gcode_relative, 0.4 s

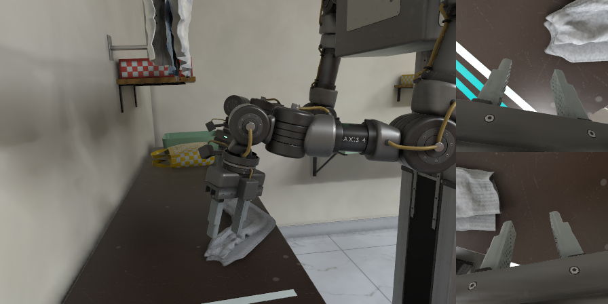R 466 -275 892, 26 -1 -97, 53 -83 15, 44. L 530 180 891, 24 -2 -97, -84 -50 -20, 50. Base. Camera 605 752 1162, -15 -97 -20, -99 16 -4

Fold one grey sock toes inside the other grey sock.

T2 G91 G1 X2.2 Y-22.5 Z-12.2 A-5.7 B6.4 C8.2 S50.3
